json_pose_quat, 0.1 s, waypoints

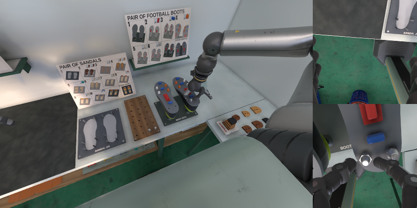R 442 -365 154, 1 1 -100, -17 -99 -1, 24, tips 0 -22 145, 23 103 128, 0 20 146, -23 103 129. L 453 424 333, 0 0 -100, 0 -100 0, 126, tips 0 76 145, 23 -74 147, 0 -74 147, -23 -74 147. Base. Head -21 53. Camera 123 -27 661, 56 -22 -80, -36 -93 0
{"right": {"position": [0.442, -0.365, 0.154], "rotation": [0.004, -0.996, 0.086, -0.004], "gripper": 0.024, "thumb": [0.000, -0.022, 0.145], "index": [0.023, 0.103, 0.128], "middle": [0.000, 0.020, 0.146], "ring": [-0.023, 0.103, 0.129]}, "left": {"position": [0.453, 0.424, 0.333], "rotation": [0.000, 1.000, 0.000, -0.001], "gripper": 0.126, "thumb": [0.000, 0.076, 0.145], "index": [0.023, -0.074, 0.147], "middle": [0.000, -0.074, 0.147], "ring": [-0.023, -0.074, 0.147]}, "base": [0.000, 0.000, 0.000], "head": [-0.367, 0.926]}

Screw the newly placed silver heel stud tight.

{"right": {"position": [0.441, -0.366, 0.154], "rotation": [0.004, -0.999, -0.042, -0.005], "index": [0.023, 0.103, 0.129], "middle": [0.000, 0.019, 0.146]}, "base": [0.000, 0.000, 0.001]}
